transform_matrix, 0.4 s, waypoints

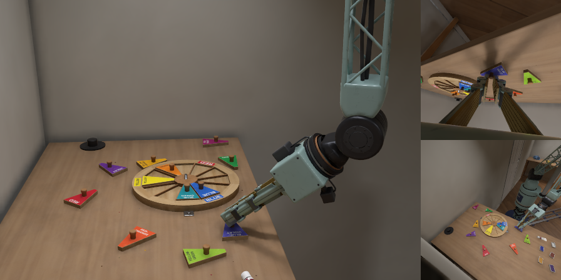R 484 502 43, 72 14 -68, -19 98 0, 13. Base. Camera -56 1311 577, 56 -75 -35, -80 -60 0
matrix: -0.669 -0.190 0.719 0.484 -0.126 0.982 0.142 0.502 -0.733 0.004 -0.681 0.043; gripper: 0.013
base: 0.000 0.000 0.000

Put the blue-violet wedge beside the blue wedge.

matrix: -0.668 -0.199 0.718 0.485 -0.132 0.980 0.148 0.501 -0.733 0.004 -0.681 0.056; gripper: 0.000
